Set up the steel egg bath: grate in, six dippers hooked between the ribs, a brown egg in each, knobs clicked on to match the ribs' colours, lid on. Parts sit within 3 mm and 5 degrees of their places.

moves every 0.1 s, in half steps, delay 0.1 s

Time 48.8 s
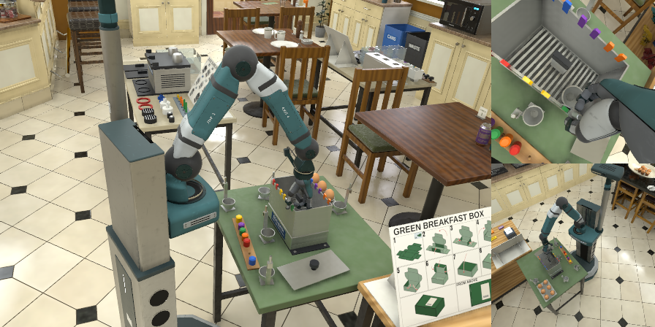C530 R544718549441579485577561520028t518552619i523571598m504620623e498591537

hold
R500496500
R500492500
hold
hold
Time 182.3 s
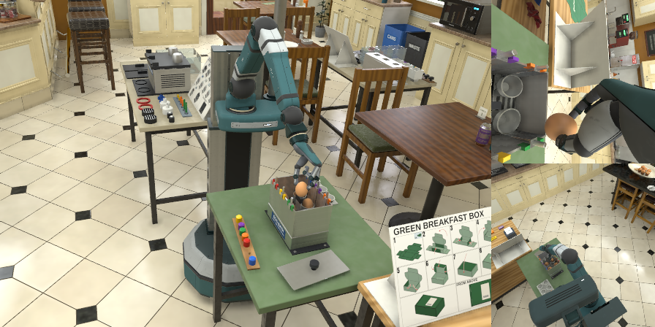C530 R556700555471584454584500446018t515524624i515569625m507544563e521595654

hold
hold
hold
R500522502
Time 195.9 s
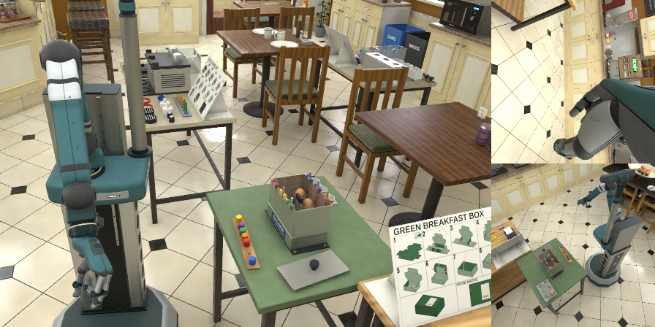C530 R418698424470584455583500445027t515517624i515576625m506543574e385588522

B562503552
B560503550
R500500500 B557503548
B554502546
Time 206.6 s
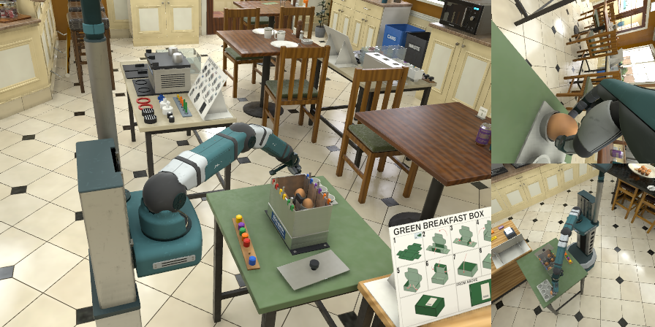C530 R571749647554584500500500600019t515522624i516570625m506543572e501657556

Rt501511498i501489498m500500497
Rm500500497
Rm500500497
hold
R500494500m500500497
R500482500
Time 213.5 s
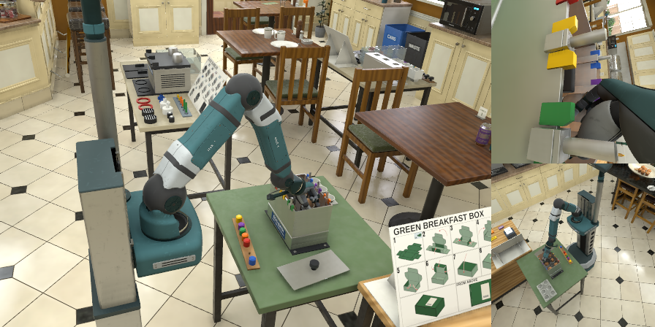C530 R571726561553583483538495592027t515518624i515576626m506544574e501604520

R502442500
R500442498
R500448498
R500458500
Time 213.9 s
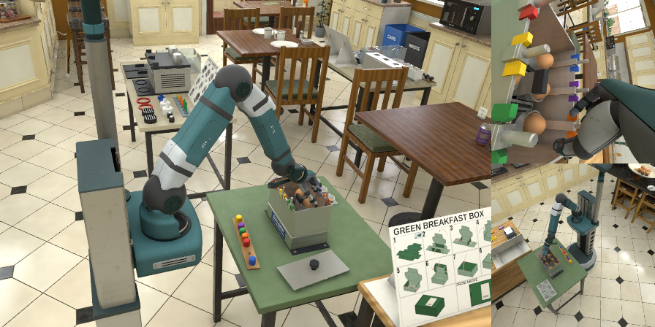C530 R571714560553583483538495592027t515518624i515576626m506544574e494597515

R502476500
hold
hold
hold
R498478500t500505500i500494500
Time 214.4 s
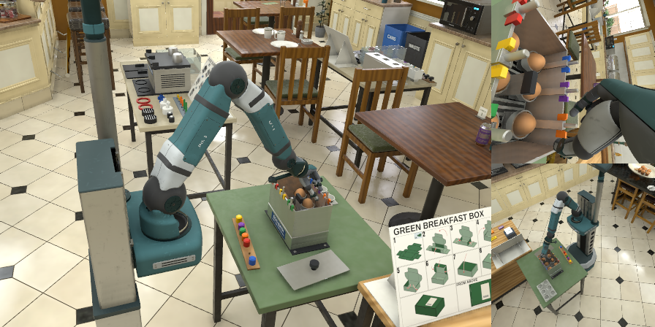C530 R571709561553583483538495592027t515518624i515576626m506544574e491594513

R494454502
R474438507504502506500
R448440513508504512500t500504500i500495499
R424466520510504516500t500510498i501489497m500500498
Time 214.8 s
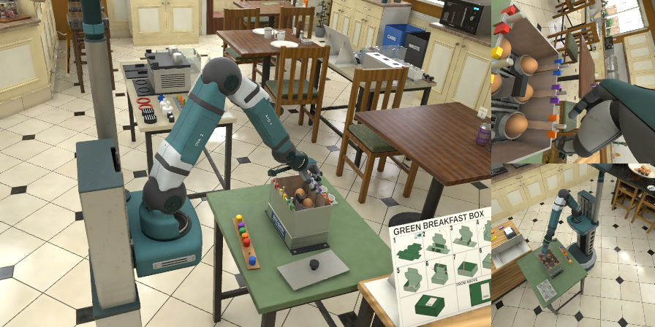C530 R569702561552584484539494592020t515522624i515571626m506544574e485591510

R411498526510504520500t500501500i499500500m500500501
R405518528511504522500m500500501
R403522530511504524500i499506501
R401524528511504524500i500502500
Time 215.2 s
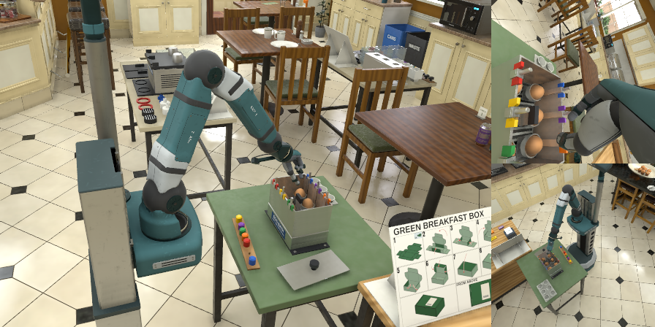C530 R554699565542590488541493591013t515527624i515566625m507543574e475586507

R401524530509502522500
R399524530509502522500
R401526530507502524500
R403532530505502524500
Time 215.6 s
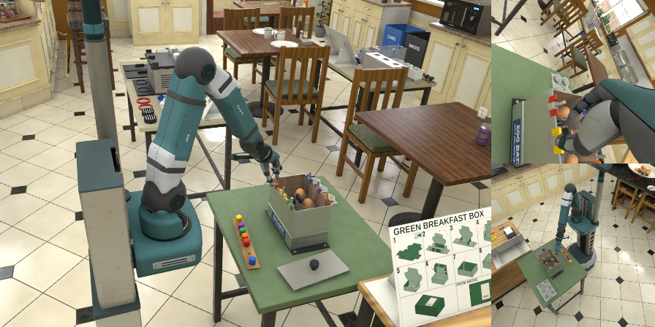C530 R530704571525597495545493589018t515524624i515570625m507544574e470585507

R407544530505500522500
R417560528504500518500
R430576522502500514500
R450592517500500510500
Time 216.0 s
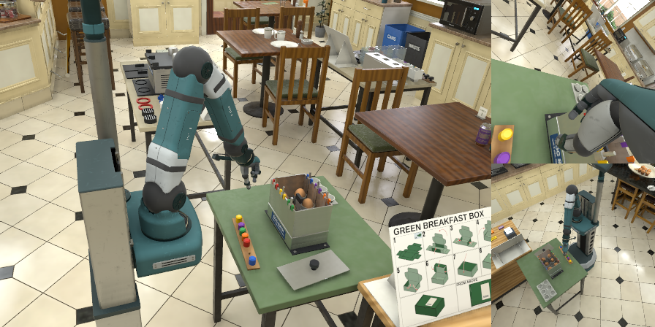C530 R511713576510599497546498589018t515524624i515570625m507544574e469586513

R468600513500500508500
R482602508
R492594502
R496576500
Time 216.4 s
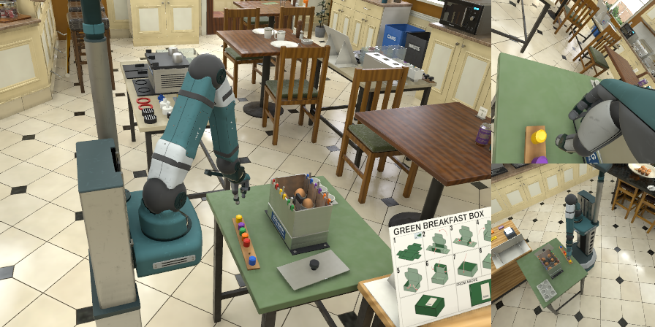C530 R504734579504600497546501589018t515524624i515570625m507544574e478597530

R498554500
R498528500
hold
hold
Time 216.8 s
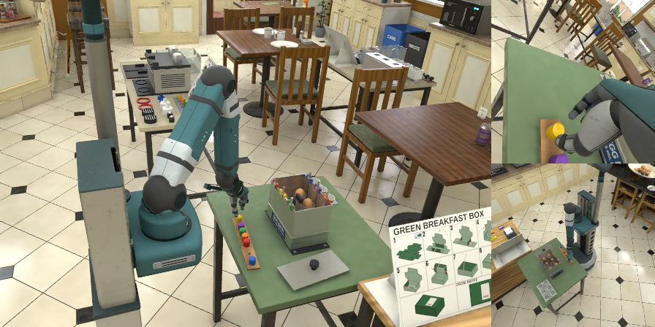C530 R504746579504600497546500589018t515524624i515570625m507544574e483606540

hold
R502516500
R502530500
R502534500
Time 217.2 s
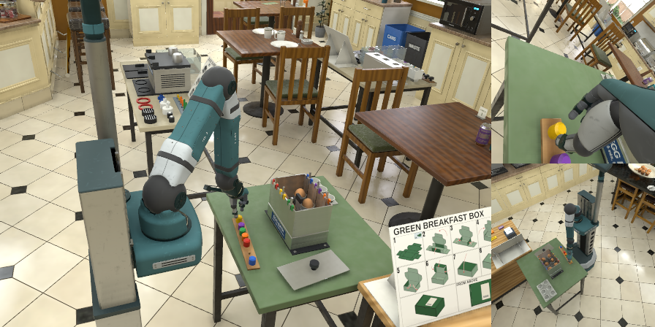C530 R504748579504600497546500589018t515524624i515570625m507544574e484607540

R500528500
R500516498
hold
hold
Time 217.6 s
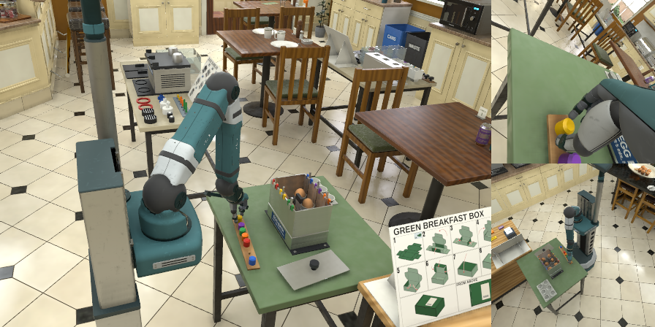C530 R504753579505600497546500589018t515524624i515570625m507544574e486612544

R500500500
Rt500505500i500495500
hold
Rt500505500i500495500
Rt500504500i500495500
Rt500499500i500497500
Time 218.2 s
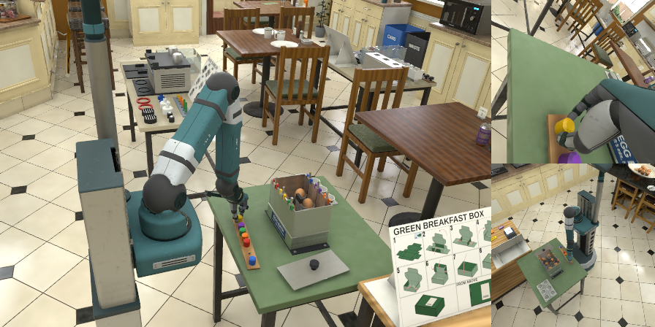C530 R504753579505600497546500589011t515528624i515566626m507544574e486612544

Rt501514496i502486496m500500499
Rt503529489i505473488m500500497
Rt504539481i507464481
Rm500500497
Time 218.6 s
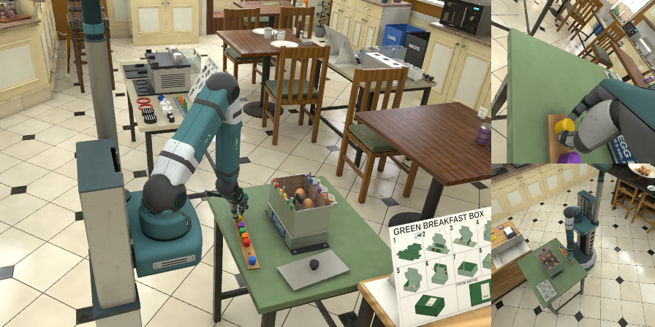C530 R504753579505600497546500589008t515530624i515562625m507544572e486612544

Rt505539481i507464481m500500497
Rm500500497
Rm500500497
hold
R500498500m500500497
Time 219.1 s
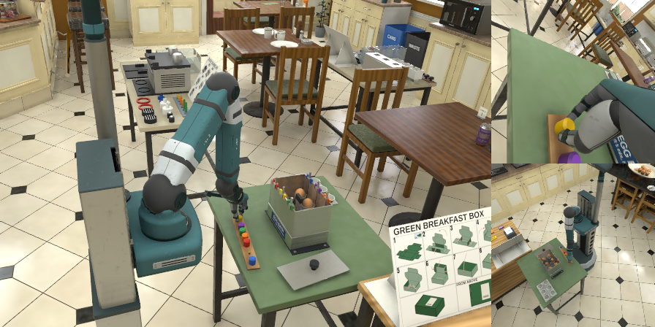C530 R504753579505600497546500589007t515531624i516563625m507544568e486612544

R500488500
R500472500m500500497
R502446500
R504424498m500501498
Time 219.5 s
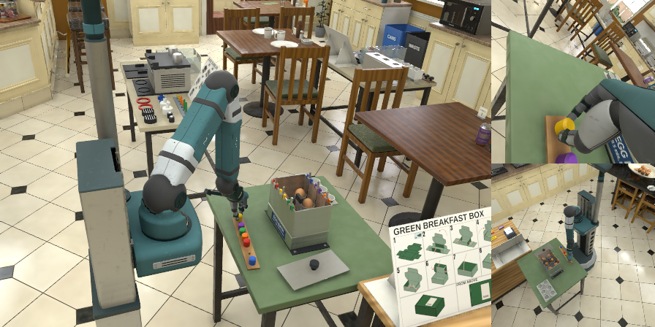C530 R504750579505600497546500589007t515531624i516563625m507544565e485610543

R514408494500504500500
R528400491500508500500
R544400487500512500500
R558404483500514500500
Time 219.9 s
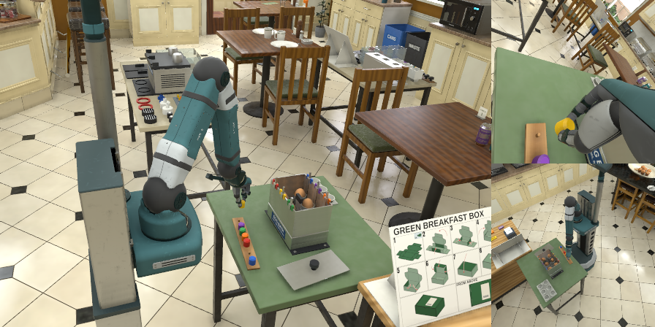C530 R507732578505600498549500587008t515531624i516563625m507545563e478596529

R572414478500518500500
R579422476500520500500
R585426474500520500500
R587428472498520500500
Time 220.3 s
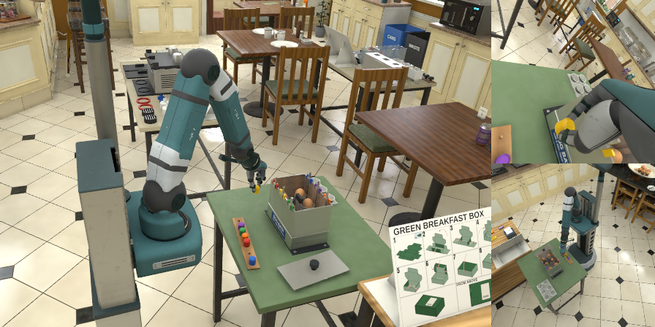C530 R520713574504600498559499581008t515531624i516563625m507545563e473587513

R585432472498518500500
R579440474500516500500
R560472479500512500500
R538504485500508500500
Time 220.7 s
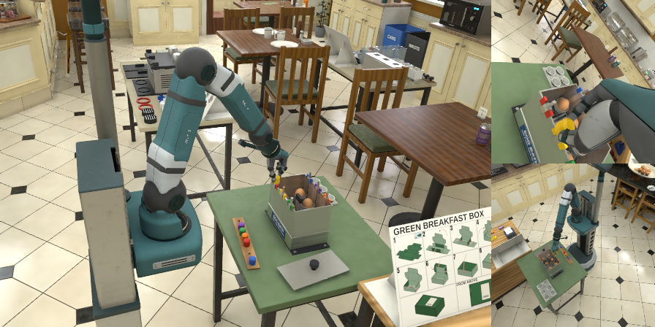C530 R535701570504600497568500573008t515531624i516563625m507545563e471585506

R520514492
hold
hold
R500500498
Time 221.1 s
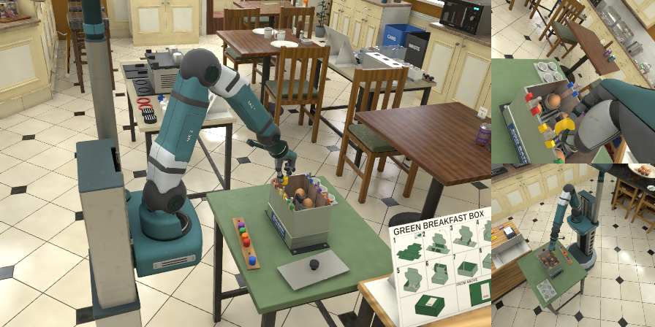C530 R542700568503600496572500569008t515531624i516563625m507545563e474586506

R500502500
R500508498t507538481m500500499
R500516498
R502520498
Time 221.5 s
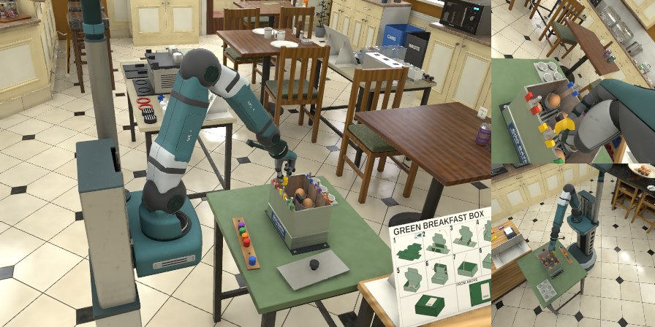C530 R542701568504600496572500569008t515531624i516563625m507545563e474586507

R502520500
R500518500
R500518498
R500518498
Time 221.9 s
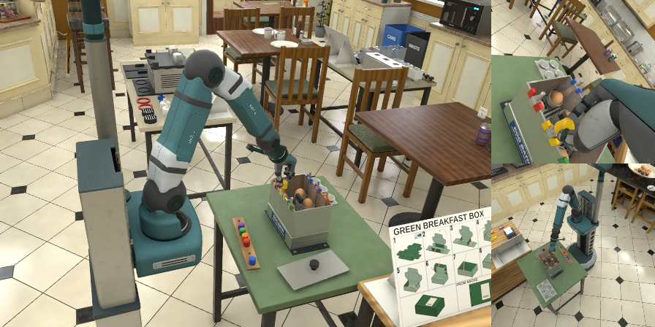C530 R542704568504600496572500569008t517531624i516563625m507545562e476587509

R500520500
R500520500500500500500
R500524498
R500524500
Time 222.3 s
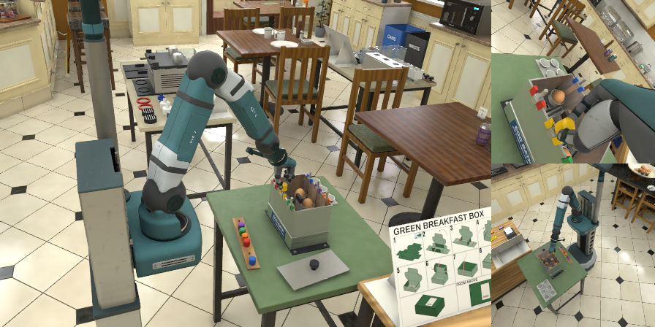C530 R542707568504600497572499569007t517531624i516563625m507545562e478588510

Rt503538481
hold
hold
R500510498t502520493i504480493
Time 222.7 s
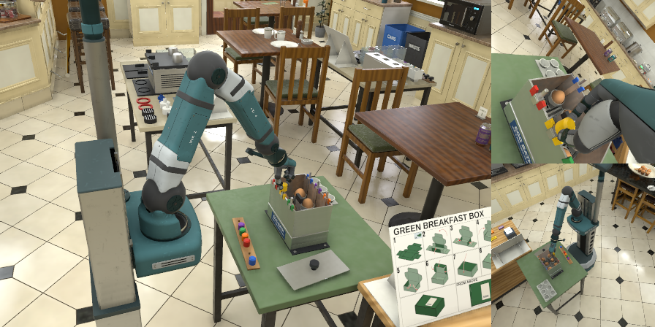C530 R542707568504600497572499569007t516531624i515563625m507545562e478588510

R500500498t501500500i500499500
R500500498t500498500i499502500
R498500500t500496500i499504500
Rt500493500i500506500m500499503
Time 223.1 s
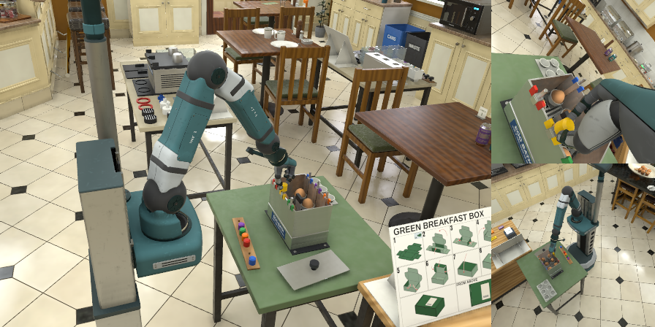C530 R542707568504600496572500569011t516529624i516565626m507545562e478588510

R500500500t499494500i500506500m500499507
Rt499497500i500503500m500499508
Rm499500506
R500496500i500499500m499500505
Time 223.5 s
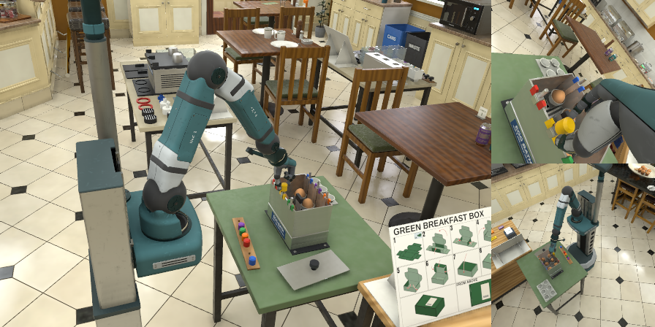C530 R542707568504600496572500569019t516523624i515571625m507544569e478588510

R500480500m500500502
R500458500498498500500m500500502
R494434500492490500500
R490424500484482500500
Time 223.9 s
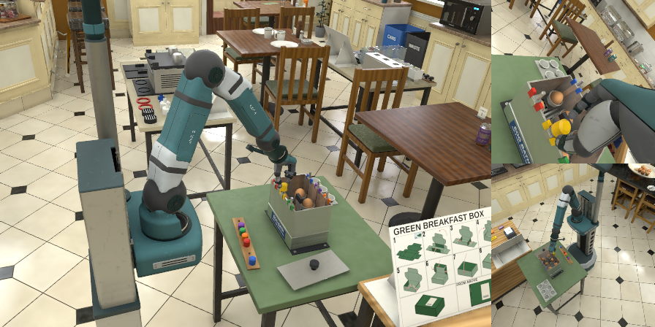C530 R542703568504600496572500570018t516523624i516570625m506543573e475586508

R484446500474468501500m500500501
R478482501466456501500
R476508503464448503500
R474520503464448505500
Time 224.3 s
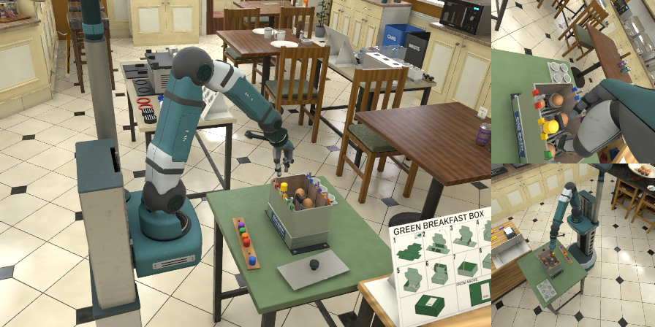C530 R539692567506598480555513583018t516523624i516570625m506543574e470584504

R474524501466446505500
R474526501468446507500
R472528499470444507500
R472526499472444509500
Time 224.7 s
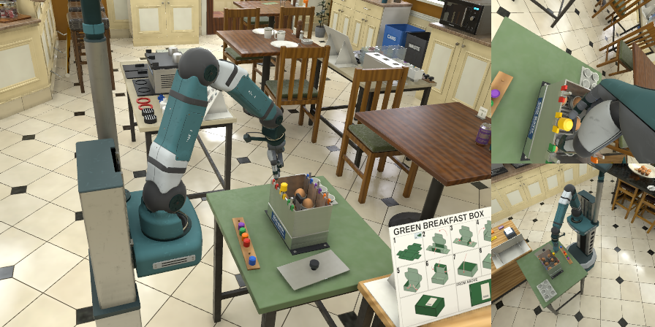C530 R534697566515591461520536591018t516523624i516570625m506543574e473586509

R472526497472444511500
R474526497474444511500
R474526497476442513500
R472524497476442515500
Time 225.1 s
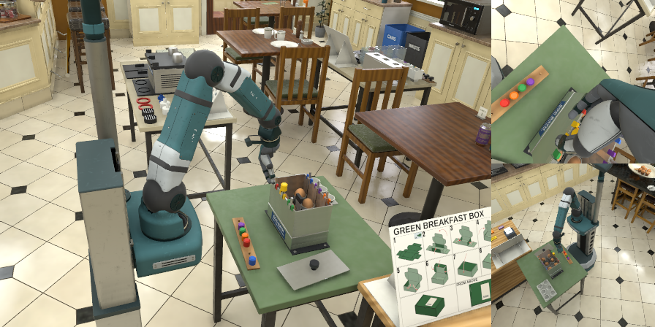C530 R529701565526584453485552584018t515523624i516570625m506543574e476589515

R472524495478442517500
R474526495480442516500
R476526495482444518500
R476524493482444520500
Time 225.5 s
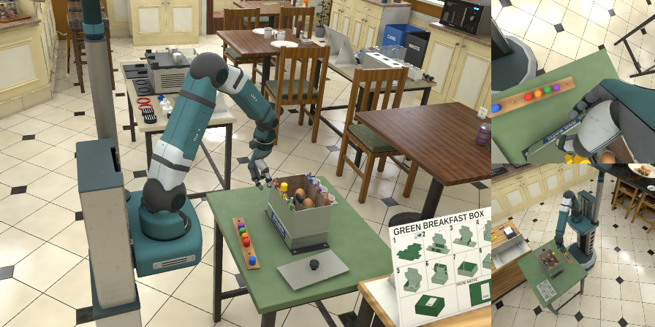C530 R524707564540580454444561556018t515523624i516570625m506543574e478592521

R476524493483444522500
R476524493485442524500
R476524493487444526500
R478524493487444528500
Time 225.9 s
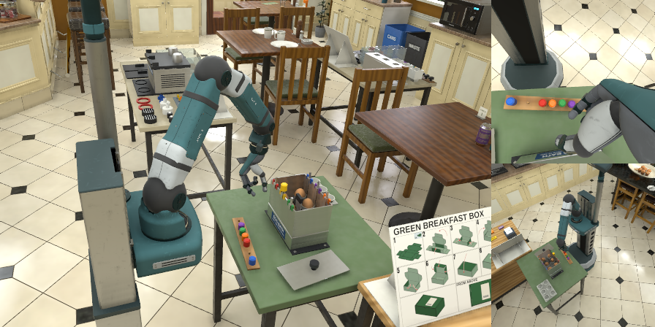C530 R519712563545581462418554520018t515523624i516570625m506543574e481596527

R478524493489446530500
R478524493489446532500
R478528493491448534500
R478534493491450536500
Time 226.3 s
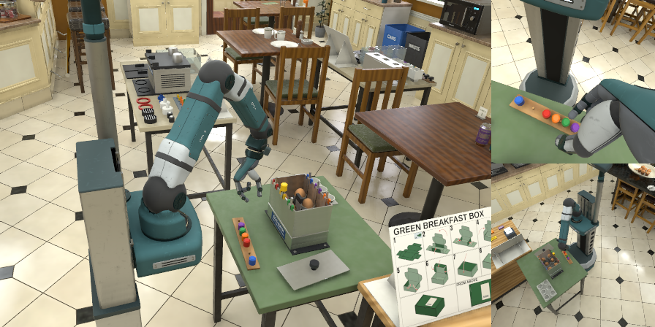C530 R514717562541587471409538486018t515523624i516570625m506543574e483601533

R478550493493452538500
R480568494495454538500
R484586494497464532500
R490594496499478522500
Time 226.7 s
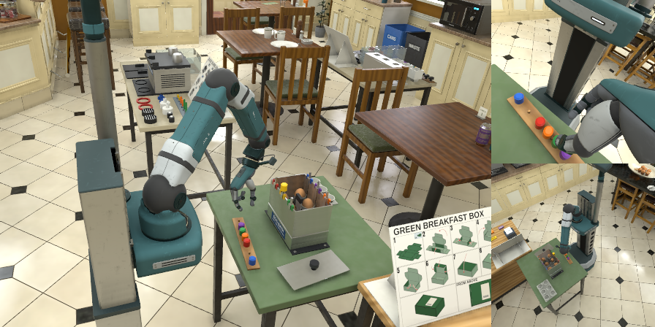C530 R508728560523595478415509447018t515523624i516570625m506543574e487610541

R496580498500490510500
R498558500500496504500
R500530500
hold
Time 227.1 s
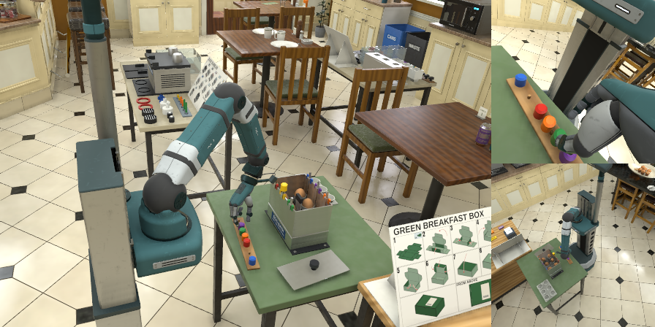C530 R507744560516597479421499439018t515523624i516570625m506543574e491622549

hold
hold
hold
R500516500
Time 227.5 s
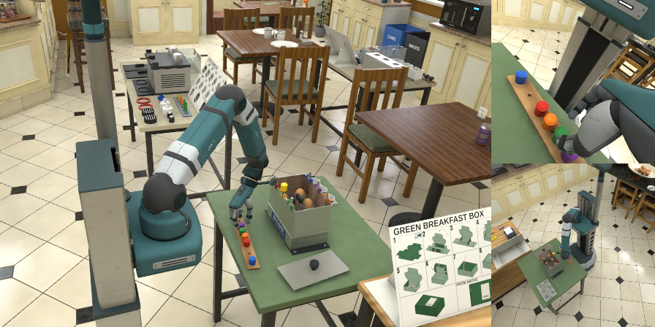C530 R507746560516597479421499438018t515523624i516570625m506543574e492623549

R500532500502500498500
R500534500
R498528498
R500516498500500500500
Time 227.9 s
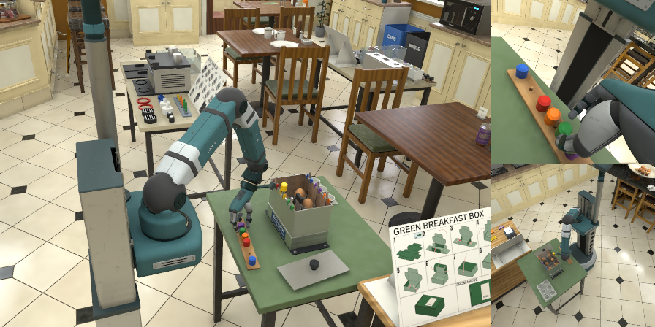C530 R507751560516597480421500439018t515523624i516570625m506543574e493626551

hold
R500500500
hold
Rt500504500i500495500
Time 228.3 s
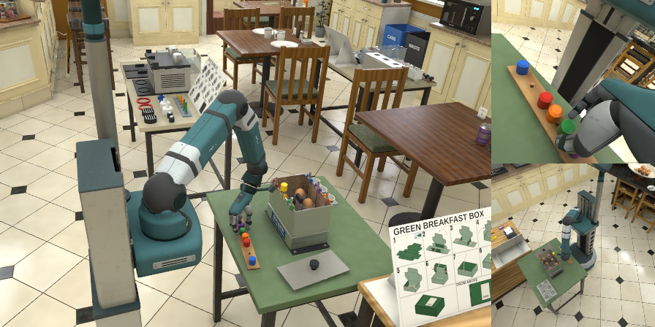C530 R507753560516597480421500439018t515523624i516570625m506543574e493628552

hold
Ri500495500
Rt500503501i500495500
Rt500503501i500495500
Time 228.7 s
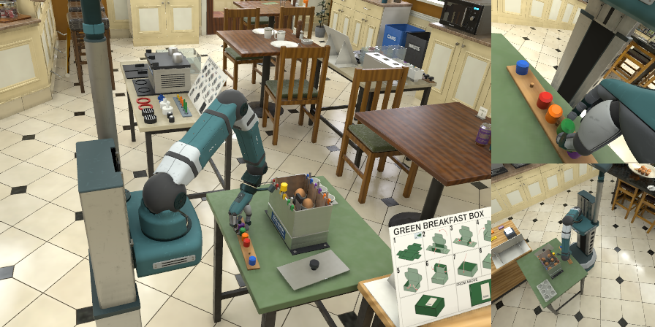C530 R507753560516597480421500439013t516527624i516566626m506543574e493628552

Rt500504500
Rt501514496i502486495m500500499
Rt503528489i505472487m500500497
Rt504539481i507462479
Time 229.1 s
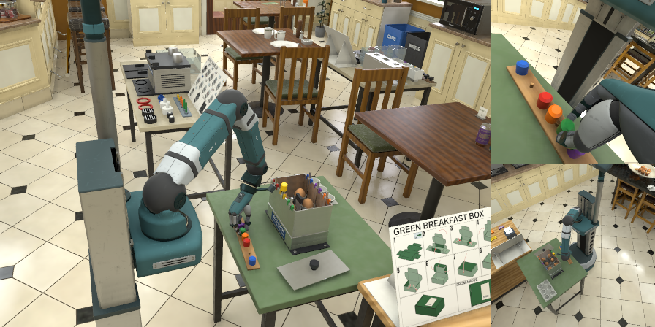C530 R507753560516597480421500439009t516529625i516563626m506543574e493628552

Ri507464480m500500497
Rt504539481i508463480m500500497
Rm500500497
Rt504538481i507462479m500500497
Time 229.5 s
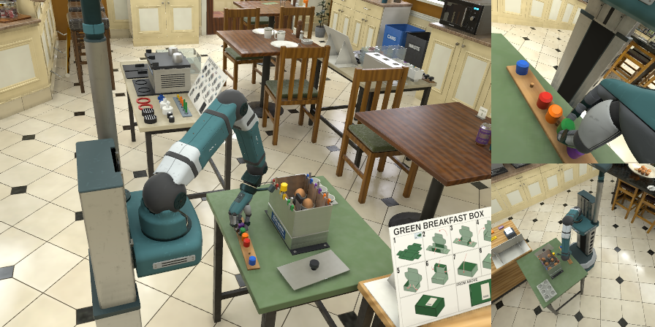C530 R507753560516597480421500439007t516530624i516562625m506543571e493628552

R500496500
R500486500i508462479m500500497
R500472500
R502448500m500500497
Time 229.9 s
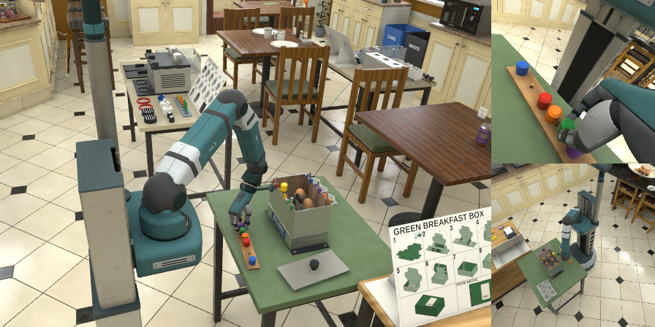C530 R507752560516597480421500439007t516531624i516562625m506544567e493627551

R506424500500502500500
R516404496500506500500
R530398491498510500500m500501498
R548400489498514500500
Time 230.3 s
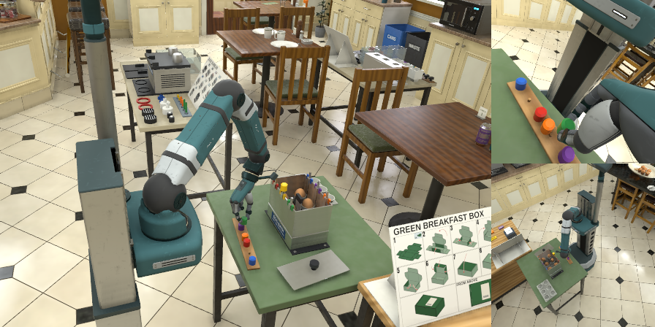C530 R508737560516597480420501440007t516531624i515562625m507544564e490617546

R562408489498516502500
R576416486500520502500
R582424486500522500500
R586428484498522500500
